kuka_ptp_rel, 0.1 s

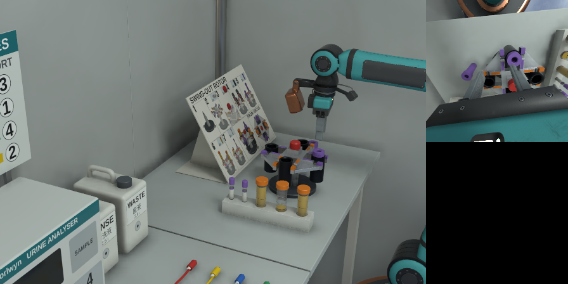R joints -5 -26 115 1 90 -10, 389 30 1023, 1 1 -100, -26 97 1, 56. Camera -252 1646 1730, 49 -77 -40, -84 -54 1

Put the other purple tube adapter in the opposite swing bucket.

PTP_REL {A1 2.85, A2 0.94, A3 -0.10, A4 0.02, A5 -0.82, A6 -2.85}
